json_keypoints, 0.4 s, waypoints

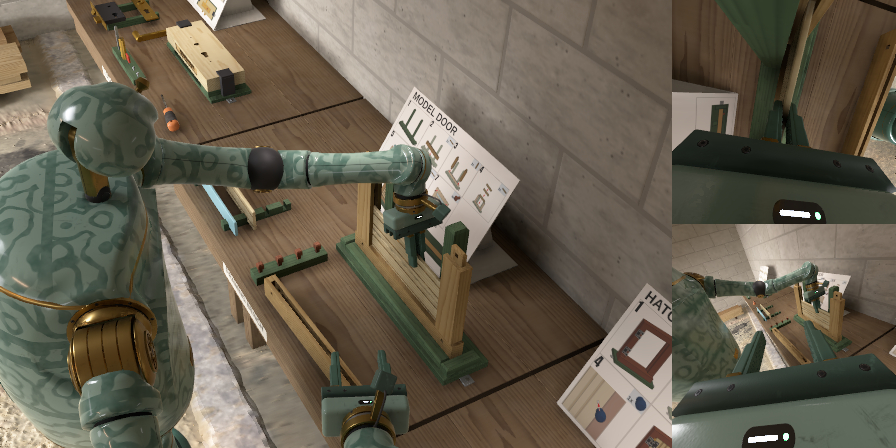R 387 -295 420, 16 97 -16, 99 -17 -1, 54. L 625 150 162, 7 -27 -96, -97 -26 0, 7. Base. Camera 187 -1024 1323, 17 74 -65, 98 -22 0
{"right": {"points": [367.3, -411.8, 439.7, 350.6, -288.8, 420.8, 423.6, -301.3, 420.0]}, "left": {"points": [617.1, 181.8, 276.9, 612.4, 146.1, 161.6, 638.6, 153.1, 161.6]}, "base": [0.0, 0.0, 0.000]}

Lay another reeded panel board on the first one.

{"right": {"points": [366.3, -411.6, 440.6, 350.4, -288.7, 420.4, 423.4, -301.7, 419.8]}, "left": {"points": [616.9, 182.8, 272.5, 615.5, 147.1, 157.4, 634.9, 152.4, 157.3]}}
